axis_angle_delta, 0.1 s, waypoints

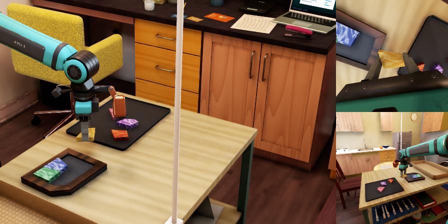R 486 205 897, 0 0 -100, -79 62 0, 58. Camera 1722 -615 1741, -64 61 -46, 68 73 2

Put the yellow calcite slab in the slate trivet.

position: 2.4 -2.3 0.0; rotation: -0.01 0.00 1.00 16.2; gripper: 5.5
